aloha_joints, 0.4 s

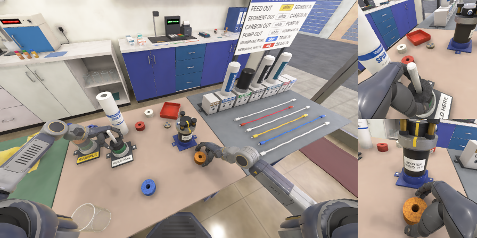R joints 85 47 -110 111 -125 46 -153, 410 -116 899, -10 48 -87, 98 22 1, 73, tips 15 3 125, 24 91 125, 6 91 125, -10 40 66, -22 39 59. L joints 83 69 -90 83 109 -63 -24, 460 329 963, -17 -42 -89, -92 38 -1, 53, tips 16 -11 125, 23 -79 125, 7 -79 125, -10 -43 56, -22 -42 51. Torso joints 631. Base. Head 0 46. Camera 113 1 1494, 70 0 -72, 0 -100 0
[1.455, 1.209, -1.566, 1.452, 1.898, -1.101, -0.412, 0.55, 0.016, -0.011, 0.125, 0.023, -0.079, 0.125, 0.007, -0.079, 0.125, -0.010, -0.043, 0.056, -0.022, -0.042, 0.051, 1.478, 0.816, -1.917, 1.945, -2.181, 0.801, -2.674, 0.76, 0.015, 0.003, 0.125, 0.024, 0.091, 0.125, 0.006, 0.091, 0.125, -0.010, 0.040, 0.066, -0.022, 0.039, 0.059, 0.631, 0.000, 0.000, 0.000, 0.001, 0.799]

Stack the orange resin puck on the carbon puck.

[1.455, 1.206, -1.567, 1.448, 1.896, -1.101, -0.416, 0.40, 0.017, -0.030, 0.123, 0.022, -0.070, 0.124, 0.007, -0.069, 0.123, -0.011, -0.042, 0.056, -0.021, -0.041, 0.052, 1.478, 0.814, -1.921, 1.942, -2.183, 0.798, -2.675, 0.70, 0.015, 0.007, 0.125, 0.024, 0.086, 0.125, 0.006, 0.087, 0.125, -0.010, 0.040, 0.066, -0.021, 0.039, 0.059, 0.631, 0.000, 0.000, 0.000, 0.001, 0.799]
